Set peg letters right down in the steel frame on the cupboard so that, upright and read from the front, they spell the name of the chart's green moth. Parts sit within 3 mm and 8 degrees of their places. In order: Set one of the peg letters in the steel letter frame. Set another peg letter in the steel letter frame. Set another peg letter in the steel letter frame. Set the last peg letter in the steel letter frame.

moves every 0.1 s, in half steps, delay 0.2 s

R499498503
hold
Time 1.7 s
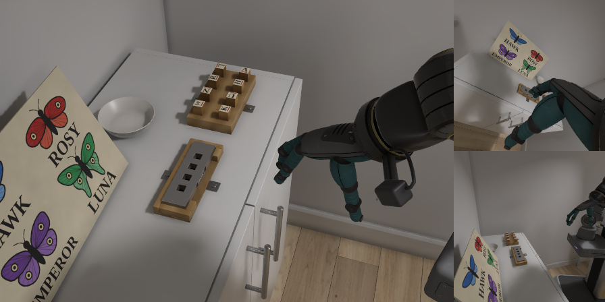C544 R529611350500600500421500561081t513490603i518589604m503590605e628568355

Re496494515
R502500504
hold
R501500502
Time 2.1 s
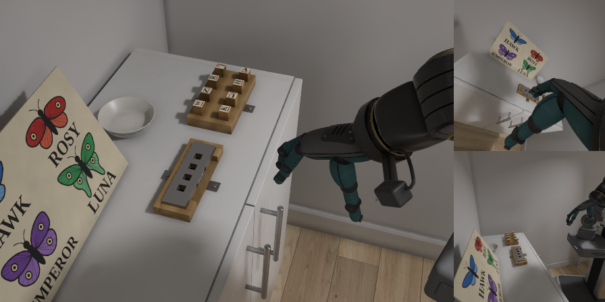C544 R529611351500600500421500561081t513490603i518589604m503590605e628567357

hold
hold
hold
B501499501
B508494509
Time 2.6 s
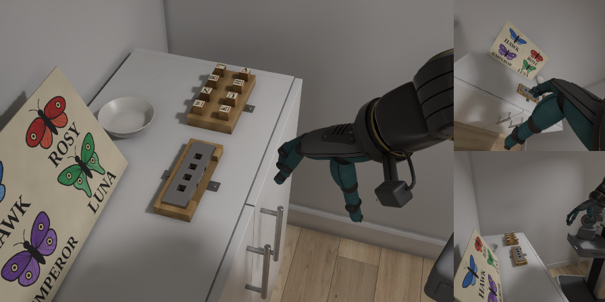C544 R529611350500600500421500561081t513490603i518589604m503590605e628567357

B518486521
B529478533
B539472543
B546468551
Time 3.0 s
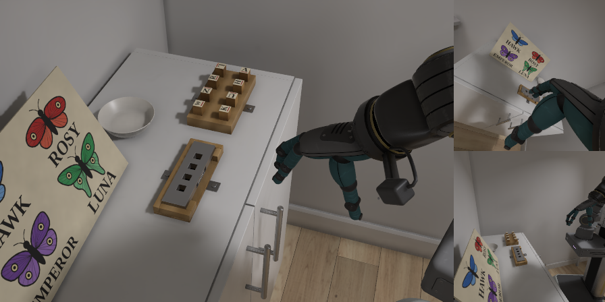C544 R529611352500600500417500556081t513490603i518589604m503590605e627567365

B550466555
B550465556
B548466553
B543470547
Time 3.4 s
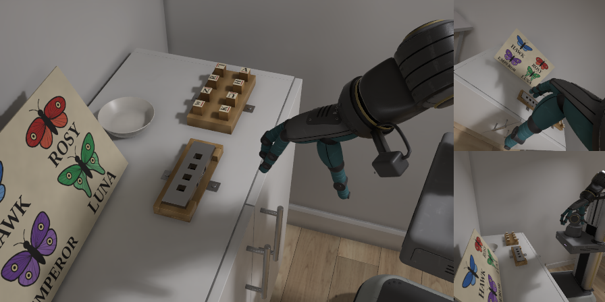C544 R525611358500600500409500542081t513490603i518589604m503590605e620567386

B535475539
B524482528
B512491515
hold
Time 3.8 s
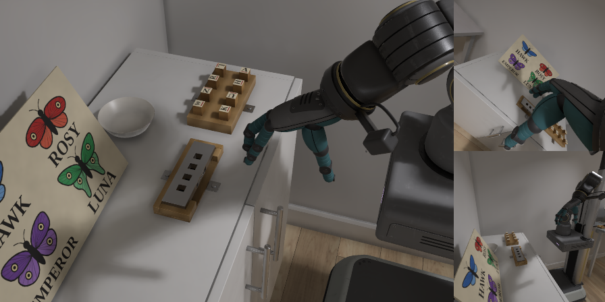C544 R521611363500600500405500531081t513490603i518589604m503590605e613567401

hold
hold
hold
hold
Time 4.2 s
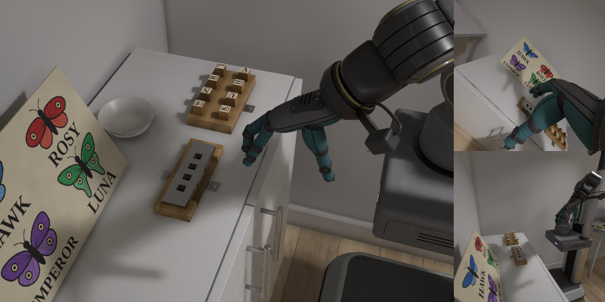C544 R522611362500600500405500531081t513490603i518589604m503590605e612567401

hold
R496500515t500503501i500497501m500497500
R490504531t500509501i500491501m500491500
R482510561t500512501i500489501m500488500
R475518589t500512500i500488500m500488500
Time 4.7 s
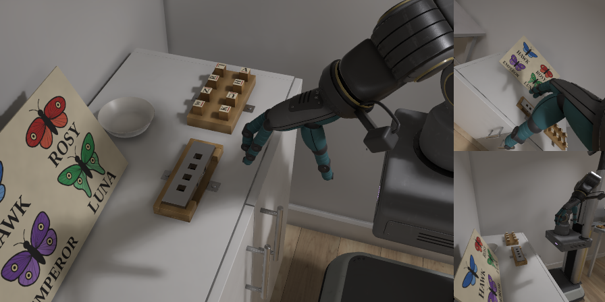C544 R521612364500600500405500531080t513493604i518585605m503586605e612567403

R467528614t500511500i500490500m500488500
R462538632t500511500i500489500m500488500
R461546641t500513500i500489500m500488500
R460552644t500511500i500489500m500489500
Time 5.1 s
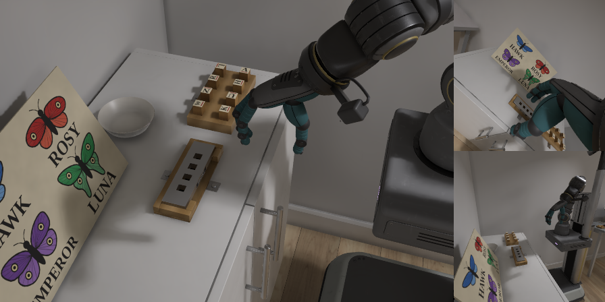C544 R517615379500600500405500531054t513506605i518572606m503573605e613565408

R459554642t500504500i500498500m500499500
R459558642t500499500i500498500m500499500
R460560644t500499500i500498500m500499500
R460562644t500506499i500493499m500496499
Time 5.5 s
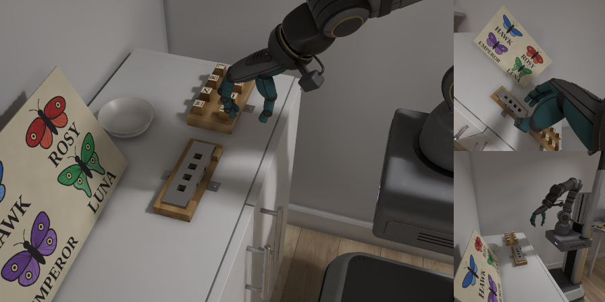C544 R509626407500600500405500531035t513516605i518563606m503564605e610563415

R460564644500500500500t500502500i500498500m500498500
R459566642t500505499i500497499m500498499
R459568642t500501500i500502500m500499500
R459570642t500501500
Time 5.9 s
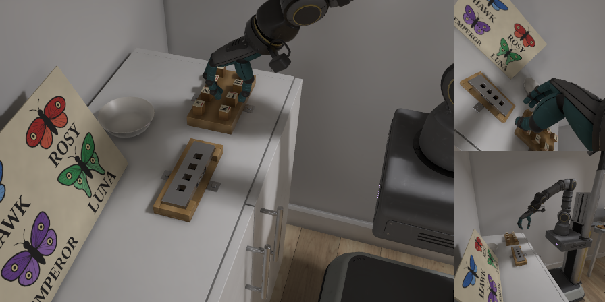C544 R501637433500600500405501530028t513519604i518558605m503560605e600562425

R460568639t500499500
R462568632
R468560612
R475550589e463536568
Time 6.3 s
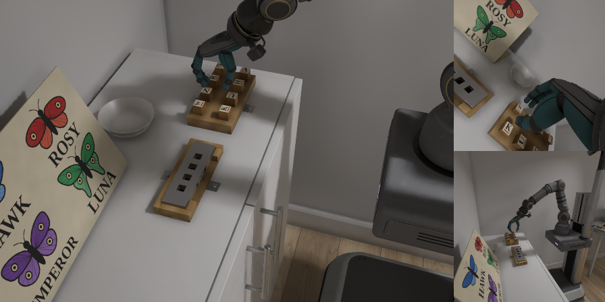C544 R494650457501600500405501530028t513519604i518560605m504560605e588566442

R484534556
R489522529
R494510511
hold
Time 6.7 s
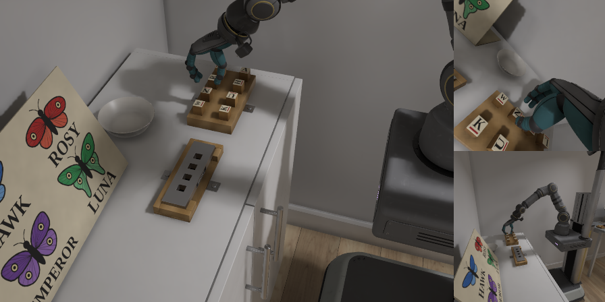C544 R491658469501600500405501530029t513519604i518560605m504560605e583571451

hold
hold
R500508500
R500518500
R500528500
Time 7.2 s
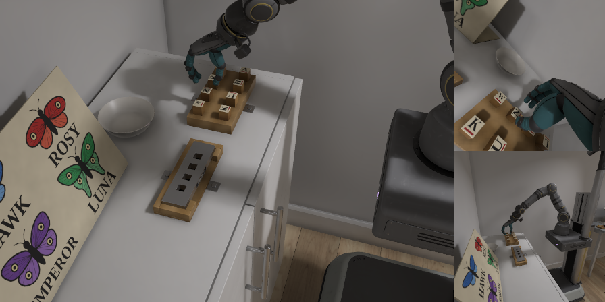C544 R491659470500600500405500530029t513519604i518560605m504560605e583572451

R500532500
R500532500
R500528500t500502500i500498500m500498500
R500520500t500504500i500496500m500496500
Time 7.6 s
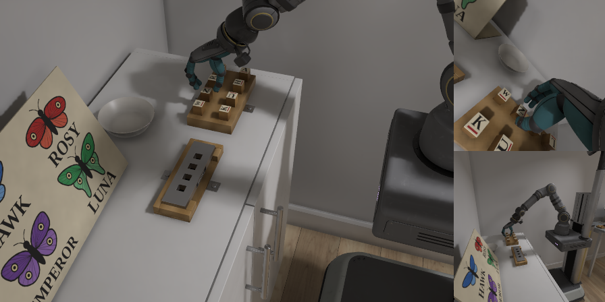C544 R491663470500600500405500530029t513519604i518560605m504560605e581573451

R500514500i500495500m500496500
Rt500504500i500495500m500496500
Rt500503500i500495500m500496500
Rt500503500i500495500m500496500
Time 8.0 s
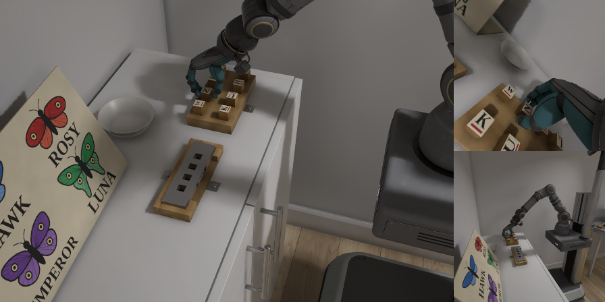C544 R491667470500600500405500530020t513523604i518555605m504555605e578574451

R500498500t500499500i500499500m500501500
R500490500t500505499i500496499m500499500
R500478500t501512496i500492497m500497498
R500460500t502517495i499489496m500494498
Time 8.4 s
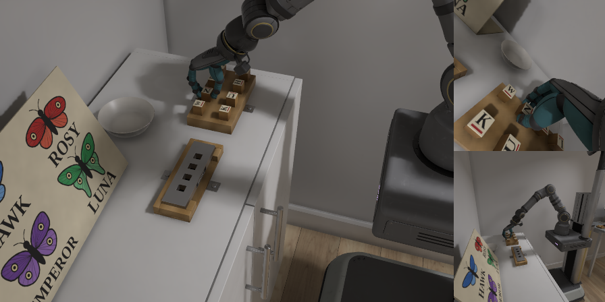C544 R491667469500600500405500530018t513523604i518553606m504554605e579574451

R499446498500502500500
R499438487500514500500t501516495i499489496m500494498
R497442470500528500500
R495456445500546500500
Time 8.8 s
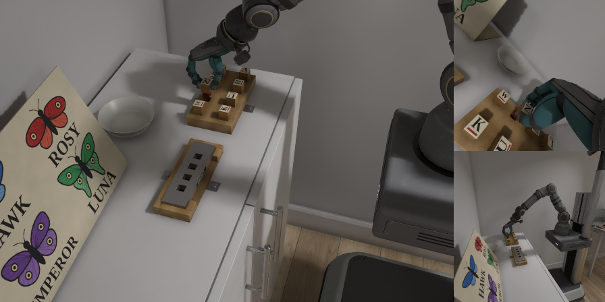C544 R491660469500600500405500531015t513525604i517553605m503553605e581572451

R492470429500564500500
R490482416500576500500e474498439
R489490413503582501500
R490496410503584501500
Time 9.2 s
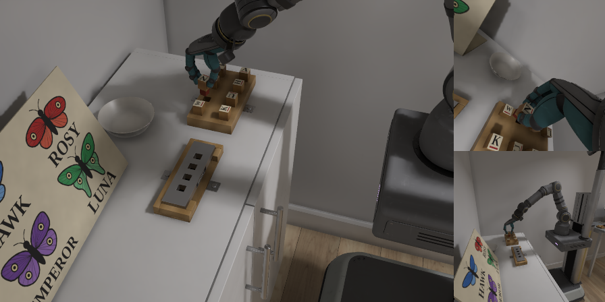C544 R490652457500600499422501563015t513525604i517552605m503553605e581568437

R490500410502586499500
R490500410500586500500
R491500408500584500500
R491500408500582500500
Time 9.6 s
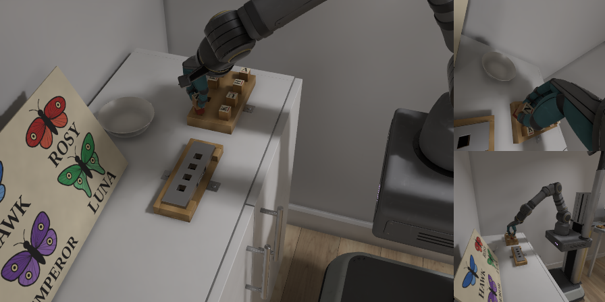C544 R487651441500600500465500594015t513525604i517552605m503553605e570573430

R492502411501580497500
R494510426501572497500
R495518441501558497500
R496528462500536500500
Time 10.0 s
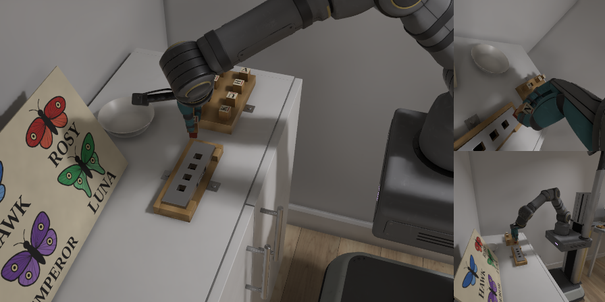C544 R486651427500600500509500600015t513525604i517552605m503553605e560581423

R498536481500518500500
R500534496
R502526499
R501514502498500501500
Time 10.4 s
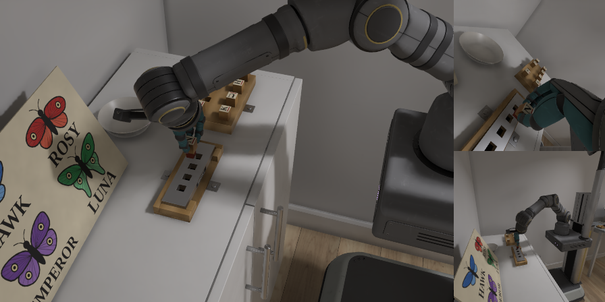C544 R485658420500600501530499595015t513525604i517552605m503553605e552593418

R501506502
hold
R501500502500500500500
hold
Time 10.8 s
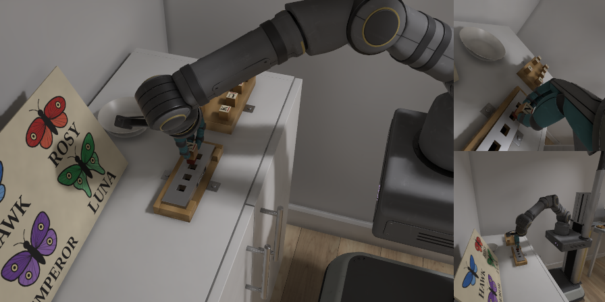C544 R485660420500600500530500595015t513525604i517552605m503553605e552593418

hold
R501504502497502503500
R503508503495504504500
R503512503
R501512502
R501512502498500501500
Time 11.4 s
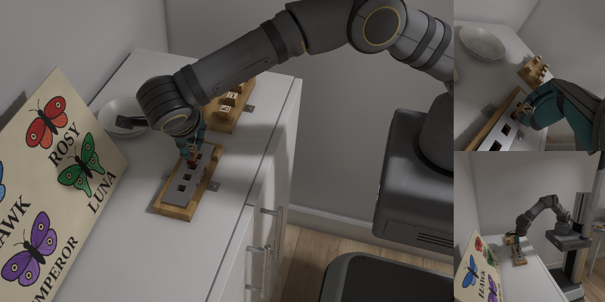C544 R485661420499600499531501595015t513525604i517552605m503553605e552592418

R501512502
hold
hold
hold
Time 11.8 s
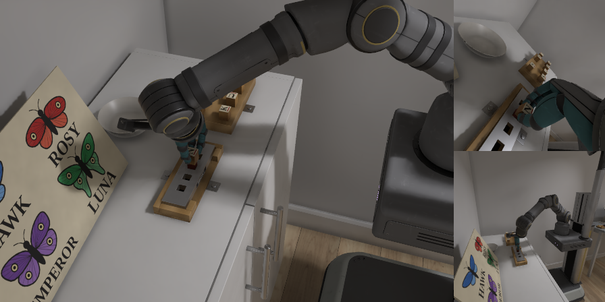C544 R486663420498600498532503595015t513525604i517552605m503553605e552593419

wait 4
R500498504
hold
hold
R501498502
hold
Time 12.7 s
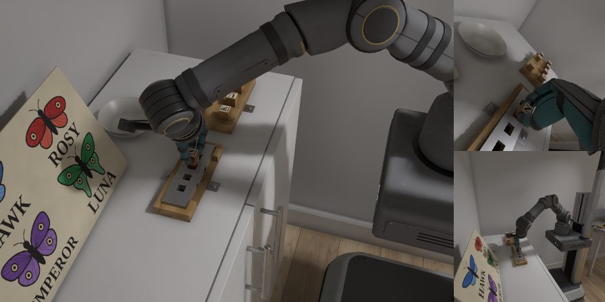C544 R486663420498600498532503595015t512525604i517552605m503553605e552593419

R501500502
R501506502
R501514502
R501518502
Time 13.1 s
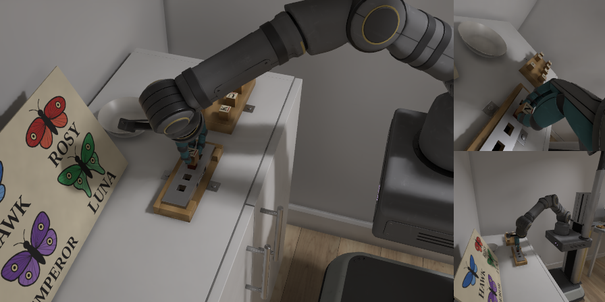C544 R486663420498600498532503595015t512525604i517552605m503553605e552593419

R501518502t502512497i500492498m500496499
R501510502t500504499i500497499m500499500
R501502502t500499500i500501500m500501500
R501496502t500499500
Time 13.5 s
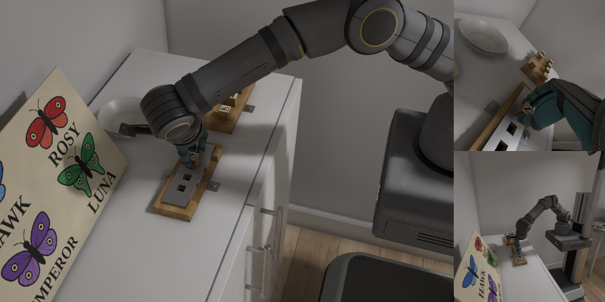C544 R486666420498600498532503595016t513525604i518552605m503553605e551594418

R501492502t500499500i500502500m500502500
R501480502t500498500i500502500m500503500
R501470502502500499500t500496500i500504500m500504500e503494507
R500456504t500497500
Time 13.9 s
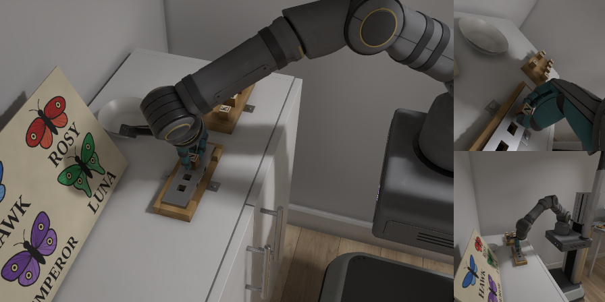C544 R486666420498600498532503595020t512523604i518554605m503555605e552593419

R502446514i500503500m500503500
R506452537502500499500i500502500
R511464567i500502500
R515482605501500497500
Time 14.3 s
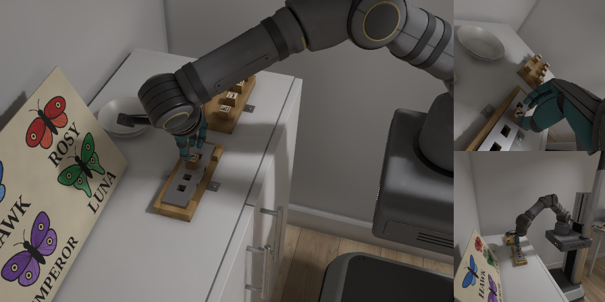C544 R486658421498600499532502595026t512520604i518558605m503559605e554590420

R521492631501498497500
R524498648
R526498653502498499500
R526498653
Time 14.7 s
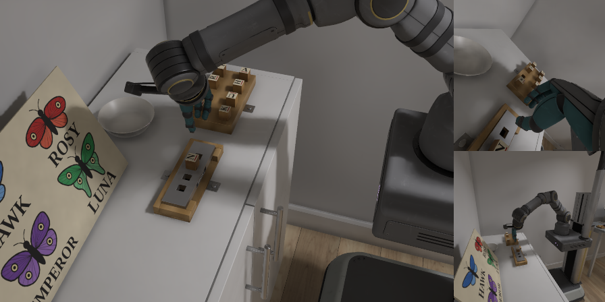C544 R489655440499600500531501595028t512519604i518560605m503560605e558584428

R526498653
R526500653e516494554
R524504648e512502556
R522512629500498500500
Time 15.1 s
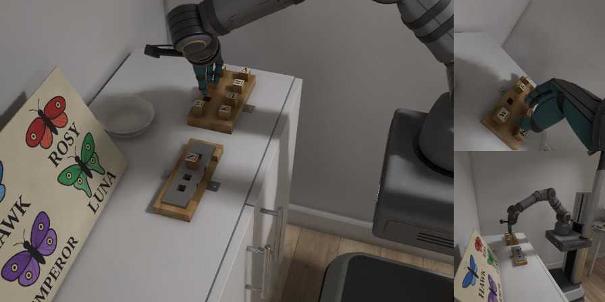C544 R493655464500600500531500595028t512519604i518560605m503560605e561581435

R516520603
R510522566
R506520537
R504512514
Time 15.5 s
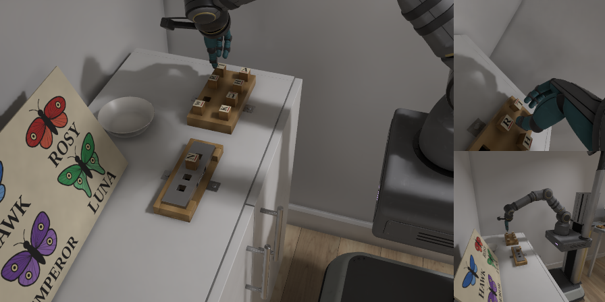C544 R497657487500600500530500595028t512519604i518560605m503560605e563582444

R502506504
hold
hold
hold
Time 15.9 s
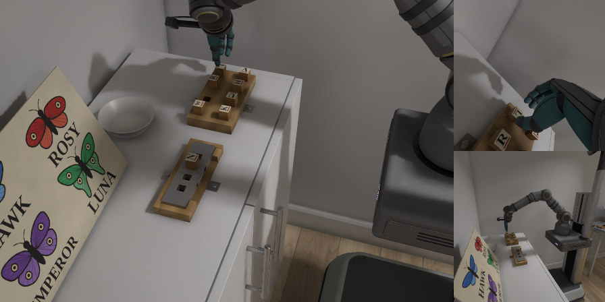C544 R497659492500600500530500595028t512519604i518560605m503560605e562583446

R500500500
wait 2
R498512496
R498522496
R497532497
R498534501t501502500i500498500m500497500
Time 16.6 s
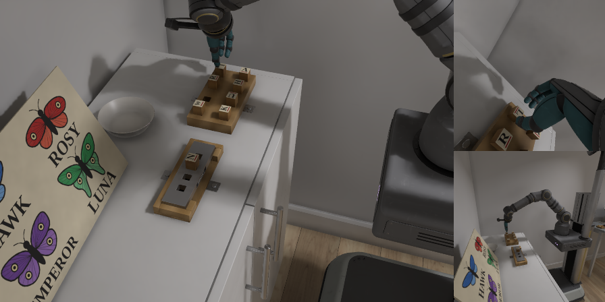C544 R497661491500600500530500595028t512519604i518560605m503560605e562584445

R500528500t501505500i500495500m500495500
R500520500
R501510502t500504500i500495500m500495500
Rt500503500i500495500m500495500
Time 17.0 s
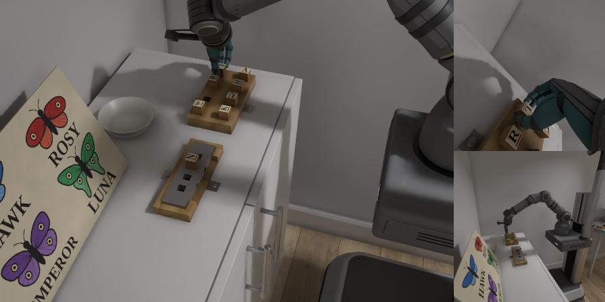C544 R497667491500600500530500595020t513523604i518556605m503556605e560586446

Rt500503500i501500500m501500500
R501498502t500504499i500497499m501498499
R500490500t501511497i500493498m500496498
R501476502t501516494i499488496m500493497
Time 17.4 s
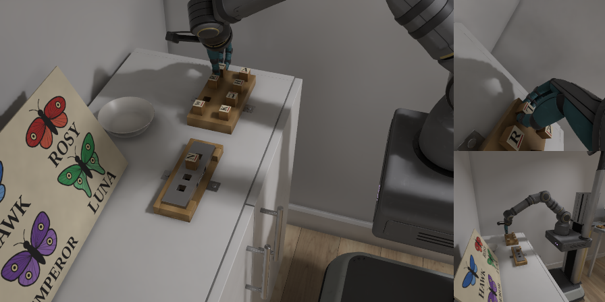C544 R497667492500600500530500595018t513525604i518555605m504555606e560586446

R500458500t501515495
R499444498500498500500t501516495i499488496m500493498
R499440487500488500500
R495440476500474500500
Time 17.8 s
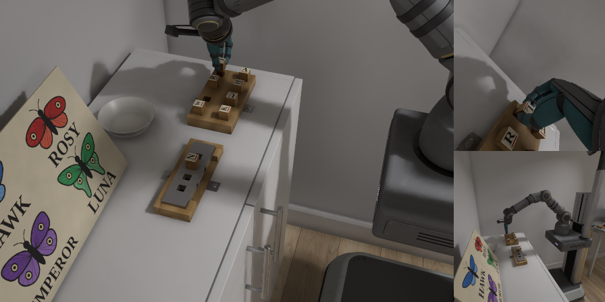C544 R497661492500600500530500596015t513526604i518553605m503554605e562584445

R493454455500452500500
R490468439500436500500
R489484428500424500500
R487492424500420500500
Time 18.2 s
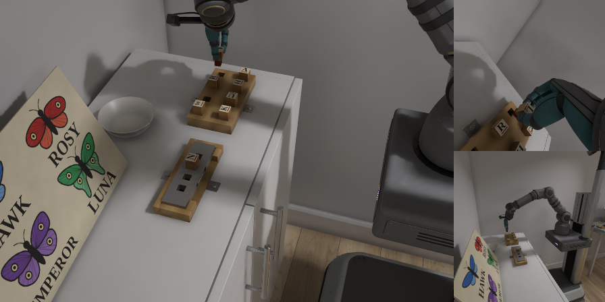C544 R496652485500600500505500600015t513525604i517553605m503553605e568577441

R487498420500416500500
R486498421500416500500
R487500420500416500500
R486500423498416501500
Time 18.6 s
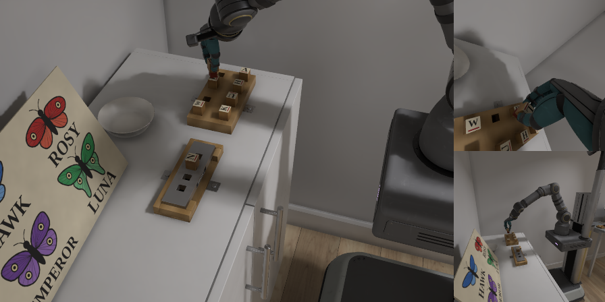C544 R493651470500600501455499589015t513525604i517553605m503553605e577570438

R486500423498416501500
R486498423498418501500
R486498423500418500500
R486500423499416498500e512502536
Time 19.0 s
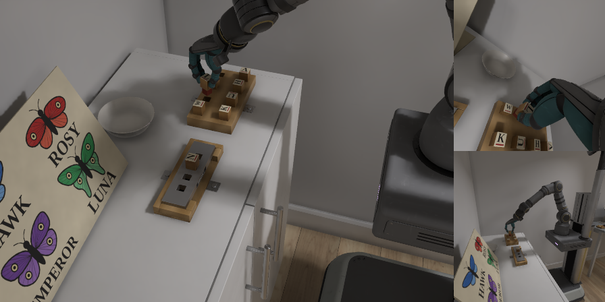C544 R491652456500600500416500555015t513525604i517553605m503553605e583567437

R486500423497416499500e505510555
R485500423497416499500e498520572
R484498422496416502500e489532582
R484496422496416502500e480546591
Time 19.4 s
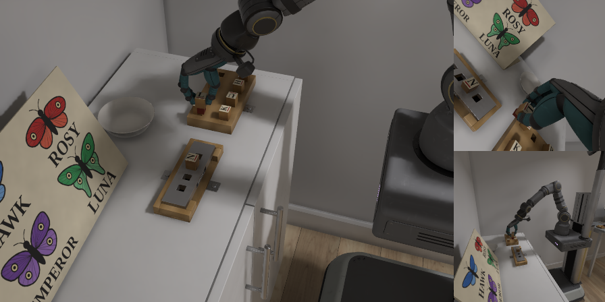C544 R489652444501600501401501513015t513525604i517553605m503553605e584568441

R485494423496416502500e472558592
R485494423496416502500e460570585
R485496423498416501500e448580568
R485498423497416499500
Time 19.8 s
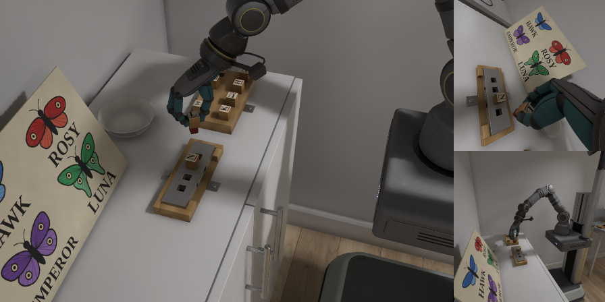C544 R486652429500600501408500461015t513525604i517553605m503553605e581574456

R485500423497418499500
R485502425497420499500
R490508434498430501500
R491516447498444501500
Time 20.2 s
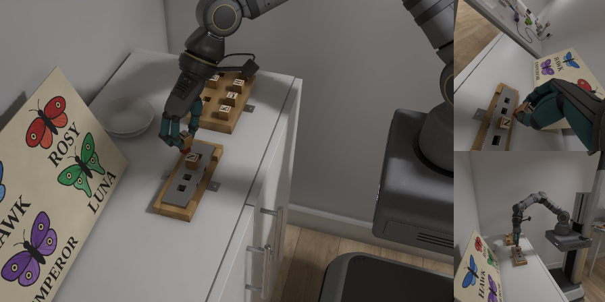C544 R484651415500600500439500421015t513525604i517553605m503553605e571589465

R496528467500464500500
R497534484500480500500
R499534494
R500526500
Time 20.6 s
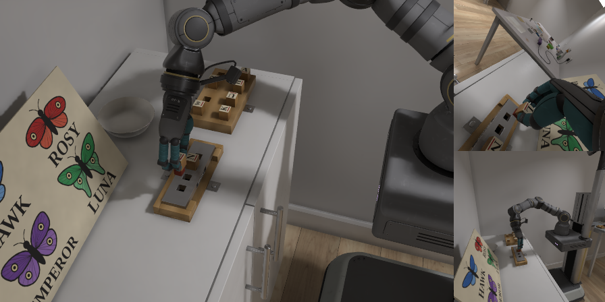C544 R482656406500600500469500405015t513525604i517553605m503553605e559600462

R500516500
R501506502
hold
hold
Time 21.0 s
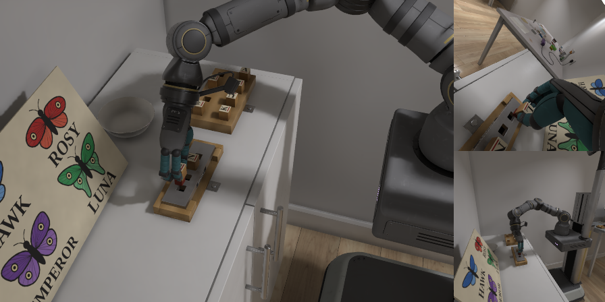C544 R482659406500600500470500405015t513525604i517553605m503553605e558602462

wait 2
R501508502504498500500
R503516501506494499500
R502518499506494499500
R502516499t501517494i500490497
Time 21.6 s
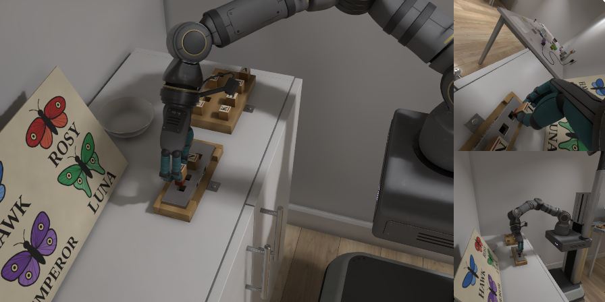C544 R482660406500600501470501404015t513525604i517553605m503553605e558602462

R501512502
R501512502
hold
hold
